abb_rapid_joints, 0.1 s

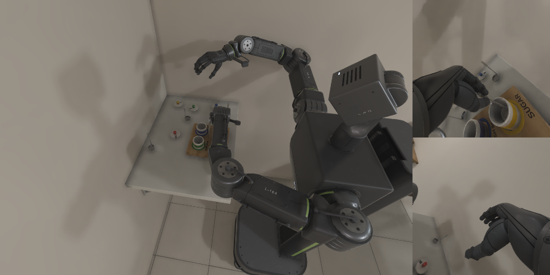R joints 7 96 16 111 122 -37 -28, 502 -322 351, 54 25 -80, 58 58 57, 67, tips 13 0 105, 18 79 105, 3 79 105, -10 79 103, -23 79 90. L joints 89 -13 -94 74 87 -38 -2, 414 -305 110, 8 -19 -98, -1 98 -19, 8, tips 11 -27 104, 18 -43 105, 3 -51 106, -10 -40 102, -23 -41 92. Torso joints 696. Camera 387 398 804, 9 -64 -77, -99 -15 1
T_ROB_R: MoveAbsJ [6.9,96.5,15.8,111.0,122.1,-37.2,-27.7], vmax, fine, tool0;
T_ROB_R: g_MoveTo 66.5;
T_ROB_R: Set_thumb [12.8,-0.4,104.5];
T_ROB_R: Set_index [17.8,78.7,105.3];
T_ROB_R: Set_middle [3.2,78.8,105.3];
T_ROB_R: Set_ring [-10.5,79.0,102.5];
T_ROB_R: Set_little [-22.8,79.4,89.9];
T_ROB_L: MoveAbsJ [88.7,-12.6,-94.1,74.1,86.9,-37.6,-2.4], vmax, fine, tool0;
T_ROB_L: g_MoveTo 7.6;
T_ROB_L: Set_thumb [11.5,-26.8,104.1];
T_ROB_L: Set_index [17.6,-42.9,104.9];
T_ROB_L: Set_middle [3.5,-51.2,106.0];
T_ROB_L: Set_ring [-10.3,-39.6,101.8];
T_ROB_L: Set_little [-22.7,-40.8,91.8];
Set_torso [696.3];

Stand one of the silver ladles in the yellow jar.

T_ROB_R: g_MoveTo 66.4;
T_ROB_R: Set_index [17.8,79.3,105.3];
T_ROB_R: Set_middle [3.2,79.1,105.3];
T_ROB_R: Set_ring [-10.4,79.0,102.3];
T_ROB_L: MoveAbsJ [88.6,-12.9,-94.0,73.5,87.2,-37.7,-3.0], vmax, fine, tool0;
T_ROB_L: g_MoveTo 0.0;
T_ROB_L: Set_thumb [12.5,-31.8,104.1];
T_ROB_L: Set_index [17.6,-42.5,105.0];
T_ROB_L: Set_middle [3.5,-45.2,105.0];
T_ROB_L: Set_ring [-10.3,-41.6,101.8];
T_ROB_L: Set_little [-22.7,-43.8,91.8];
